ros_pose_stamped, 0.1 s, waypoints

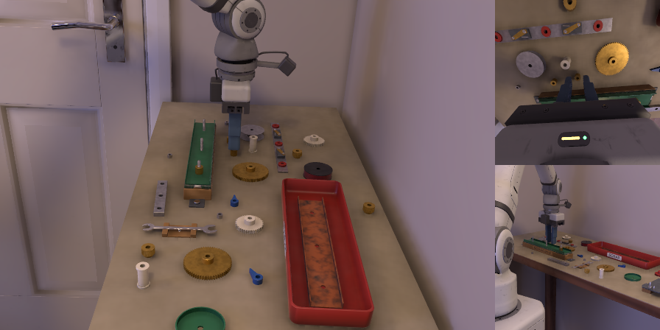R 598 163 32, 0 0 -100, -25 -97 0, 22. Base. Camera 367 -687 444, 26 85 -47, 96 -27 5
pose: {position: {x: 0.5984, y: 0.1632, z: 0.0320}, orientation: {x: -0.992, y: 0.126, z: -0.001, w: 0.000}}
gripper: {position: 0.0218}
base: {forward: 0.0000, left: 0.0000, turn_left: 0.000}

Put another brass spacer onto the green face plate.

pose: {position: {x: 0.5986, y: 0.1633, z: 0.0207}, orientation: {x: -0.992, y: 0.123, z: -0.002, w: 0.001}}
